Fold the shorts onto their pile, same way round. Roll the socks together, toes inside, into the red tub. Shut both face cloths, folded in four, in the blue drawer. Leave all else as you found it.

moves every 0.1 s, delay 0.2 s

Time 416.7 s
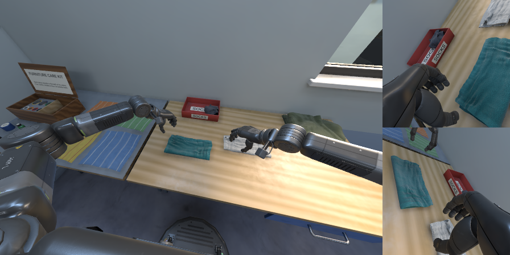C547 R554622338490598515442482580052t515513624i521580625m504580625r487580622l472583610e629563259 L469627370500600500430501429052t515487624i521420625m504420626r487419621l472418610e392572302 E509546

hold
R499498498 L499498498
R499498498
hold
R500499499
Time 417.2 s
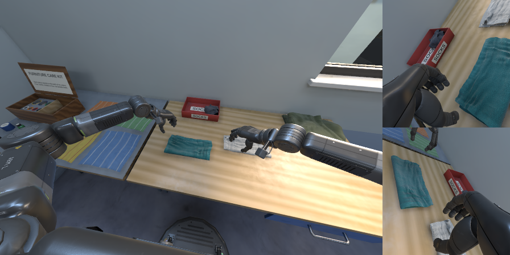C547 R554622338490598514442482580052t515513624i521580625m504580625r487580622l472583610e629563259 L468627370500600500430500429052t515487624i521420625m504420626r487419621l472418610e392572301 E509546

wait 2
B500500498
B500499492
B501498482
L500499499 B501496472
B501495464
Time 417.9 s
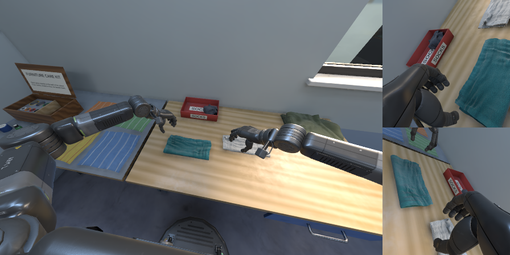C547 R554622338490598514442483580052t515513624i521580625m504580625r487580622l472583610e629563260 L469627370501600500430501429052t515487624i521420625m504420626r487419621l472418610e392572301 E509546

B501494456
B502494448
B502493440
B502492435
B501491430
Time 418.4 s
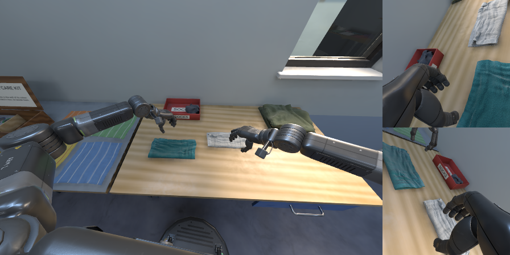C547 R554622338490598514442482580052t515513624i521580625m504580625r487580622l472583610e628563262 L468627370500600500430501429052t515487624i521420625m504420626r487419621l472418610e390572299 E509546

B502491425
B502490422
B502490419
B502490419
B502490419
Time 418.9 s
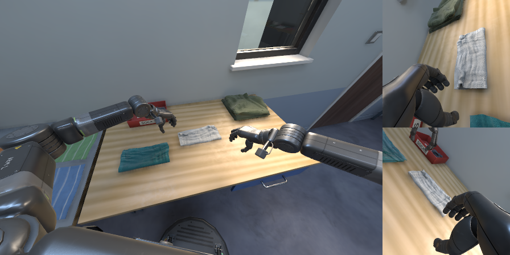C547 R554622338490598514442482580052t515513624i521580625m504580625r487580622l472583610e629563259 L468627370500600500430500429052t515487624i521420625m504420626r487419621l472418610e392572301 E509546

B502490420
B502490422
B502490426
B502491430
B501492435
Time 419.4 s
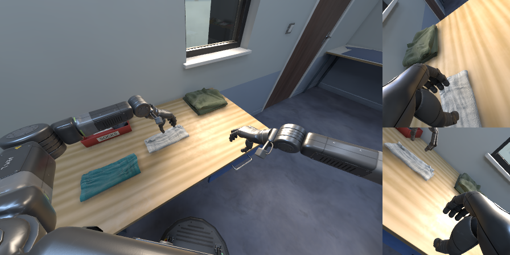C547 R554622338490598514442482580052t515513624i521580625m504580625r487580622l472583610e628563263 L468627370500600500430500429052t515487624i521420625m504420626r487419621l472418610e390572298 E509546

B501493441
B501494450
B502495457
B501496464
B501497473
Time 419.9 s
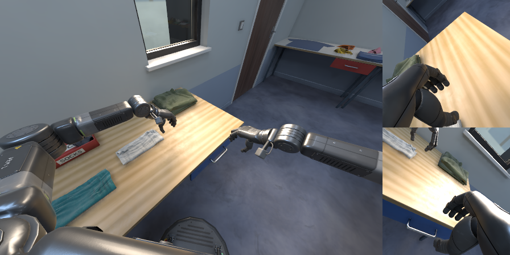C547 R554622338490598514442482580052t515513624i521580625m504580625r487580622l472583610e628563261 L468627370500600500430500429052t515487624i521420625m504420626r487419621l472418610e391572300 E509546

B501498484
B501499493
hold
hold
hold
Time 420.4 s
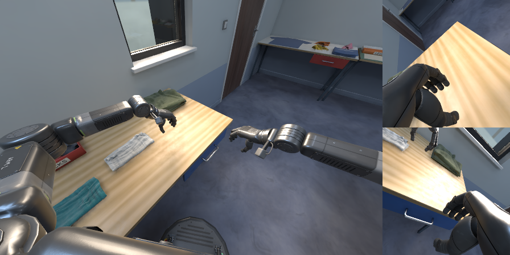C547 R554622338490598514442482580052t515513624i521580625m504580625r487580622l472583610e629563259 L468627370500600500430500429052t515487624i521420625m504420626r487419621l472418610e392572301 E509546

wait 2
E495504
E476519
E453537
E440547
E448541
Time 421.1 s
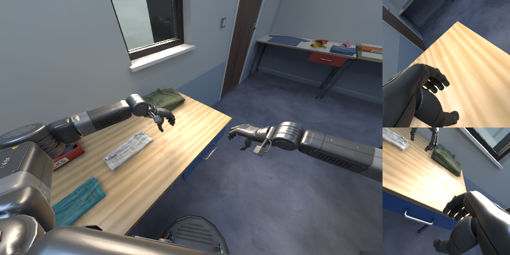C548 R551621340490598514440482578052t515513624i521580625m504580625r487580622l472583610e628563263 L464627369500600500432500427052t515487624i521420625m504420626r487419621l472418610e390572299 E507547

hold
hold
hold
hold
hold
